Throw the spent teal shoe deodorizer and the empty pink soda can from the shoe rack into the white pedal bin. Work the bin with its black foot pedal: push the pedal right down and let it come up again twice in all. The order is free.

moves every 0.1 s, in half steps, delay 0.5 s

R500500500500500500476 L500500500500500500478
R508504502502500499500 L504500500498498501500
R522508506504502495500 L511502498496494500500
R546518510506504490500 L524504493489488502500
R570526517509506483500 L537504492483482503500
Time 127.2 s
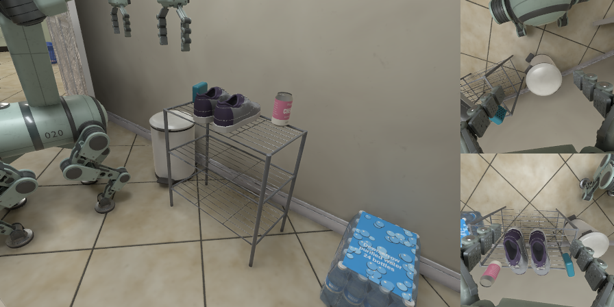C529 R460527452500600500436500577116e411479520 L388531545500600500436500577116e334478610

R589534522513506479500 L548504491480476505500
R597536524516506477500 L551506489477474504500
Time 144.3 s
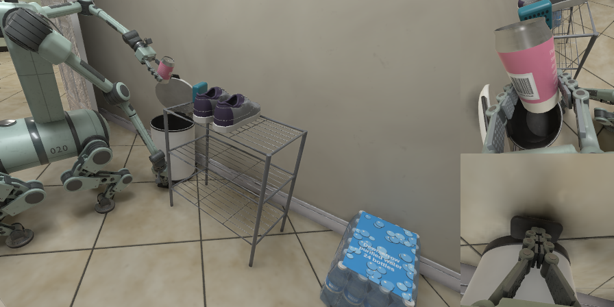C529 R421719540501593538402494518000e385585515 L425577561569564466455500411063e315507625

L494592525502494508500e504556495
Re502506492 L493582520502494508500e506546494
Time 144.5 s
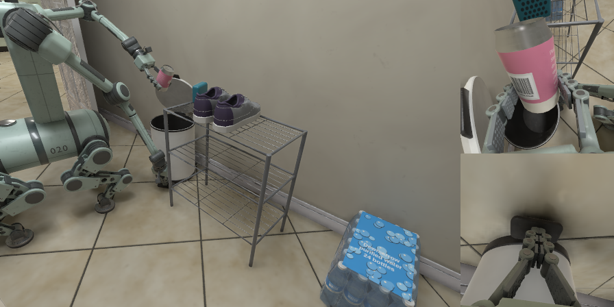C529 R421719540501593538402494518000e385585515 L423587560567567469458500409063e317514625

L493566516503494505500e506534494
L495544512502496503500e502524496
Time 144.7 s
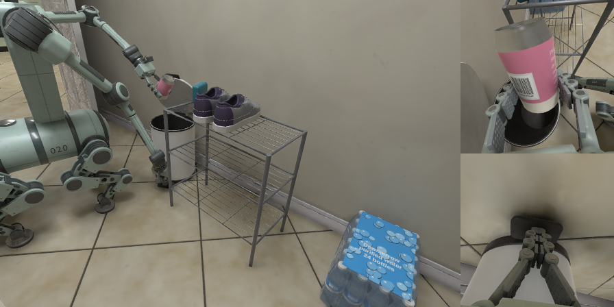C529 R421719540501593538402494518000e384586515 L422597562565570471460500408063e318520625

L500522507
L499508503501500502500
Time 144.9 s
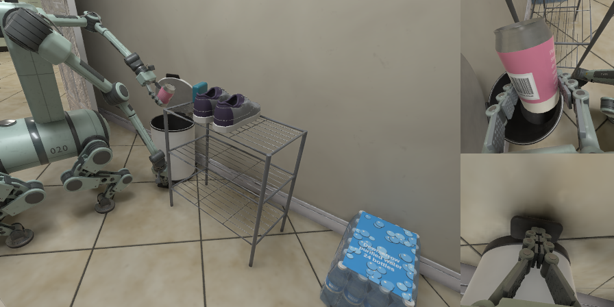C529 R421719540501593538402494518000e384586515 L421606564564572474462500408063e319526625

hold
L500500500
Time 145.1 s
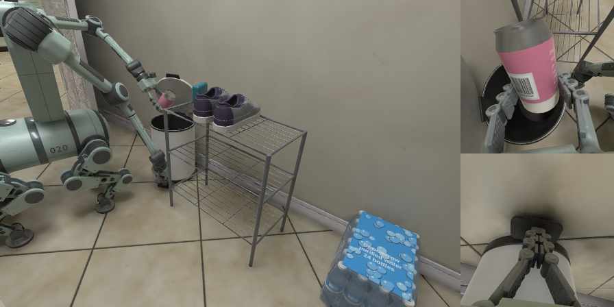C529 R421719540501593538402494518000e384586514 L421617567562574476464500407063e320531624

hold
L500500500500500500523
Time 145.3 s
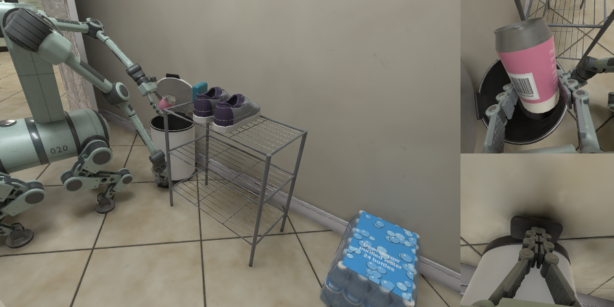C529 R421719540501593538402494518000e384586515 L420621568562575477465500406063e320534624

hold
L500502500
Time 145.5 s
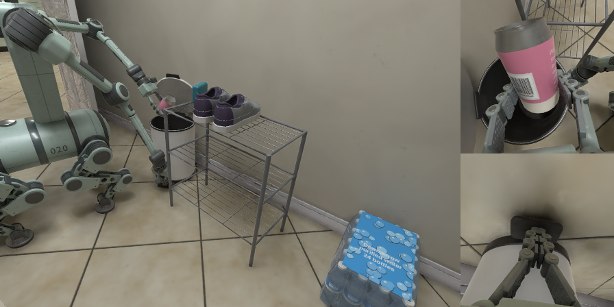C529 R421719540501593538402494518000e384586515 L420621568562575477465500406063e320535624

hold
hold
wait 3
